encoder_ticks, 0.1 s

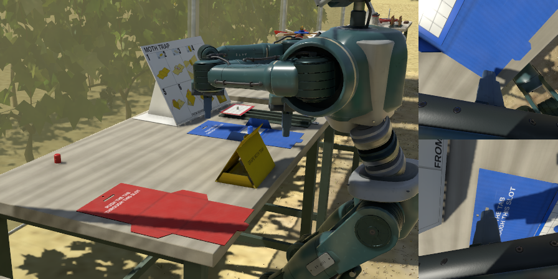R joints 84 25 -87 72 -95 90 -76, 556 -142 43, -1 -1 -100, -85 -53 2, 0. L joints 84 -5 -92 110 83 -90 58, 245 -101 43, 0 0 -100, -84 -54 0, 0. Torso joints 311. Base. Camera -351 1338 503, 49 -81 -30, -85 -52 2
3004,2337,1063,2866,966,3071,1187,0,2998,1986,997,3294,2997,1020,2702,0,311,0,0,2048

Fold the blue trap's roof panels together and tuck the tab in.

3003,2232,1062,2731,955,3065,1323,0,2992,1928,983,3282,2987,1031,2584,0,311,0,0,2048
